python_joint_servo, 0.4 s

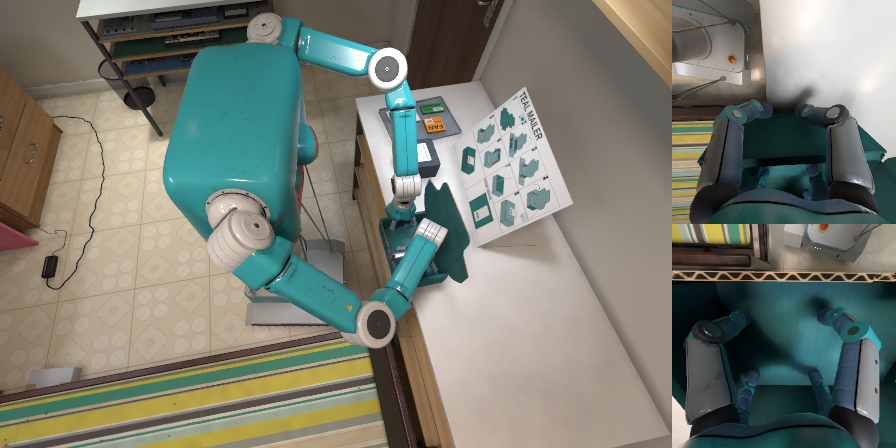R joints 49 34 -62 87 59 -84 1, 449 -169 15, 0 0 -100, 55 84 0, 93, tips 0 -53 123, 53 0 123, 0 53 123, -53 0 123. L joints 96 4 -118 74 102 -47 -39, 412 -26 30, 6 1 -100, 56 83 4, 38, tips 0 26 123, 26 0 124, 0 -26 124, -26 0 124. Torso joints 494. Base. Camera 220 -542 1014, -1 46 -89, 100 0 -1
right.servo_j([0.859, 0.590, -1.088, 1.525, 1.024, -1.463, 0.024])
right.gripper.move(0.093)
right.move_thumb(0.000, -0.053, 0.123)
right.move_index(0.053, 0.000, 0.123)
right.move_middle(0.000, 0.053, 0.123)
right.move_ring(-0.053, 0.000, 0.123)
left.servo_j([1.671, 0.069, -2.064, 1.295, 1.779, -0.812, -0.684])
left.gripper.move(0.038)
left.move_thumb(0.000, 0.026, 0.123)
left.move_index(0.026, 0.000, 0.124)
left.move_middle(0.000, -0.026, 0.124)
left.move_ring(-0.026, 0.000, 0.124)
torso.move(0.494)
base.move(0.000, 0.000, 0.000)

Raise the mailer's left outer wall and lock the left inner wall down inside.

right.servo_j([0.850, 0.581, -1.100, 1.510, 1.013, -1.449, 0.023])
right.gripper.move(0.092)
right.move_thumb(0.000, -0.052, 0.123)
right.move_index(0.055, 0.000, 0.124)
right.move_ring(-0.048, 0.000, 0.124)
left.servo_j([1.678, 0.080, -2.051, 1.303, 1.790, -0.824, -0.694])
left.gripper.move(0.046)
left.move_thumb(0.000, 0.031, 0.123)
left.move_index(0.030, 0.000, 0.123)
left.move_middle(0.000, -0.030, 0.123)
left.move_ring(-0.031, 0.000, 0.123)
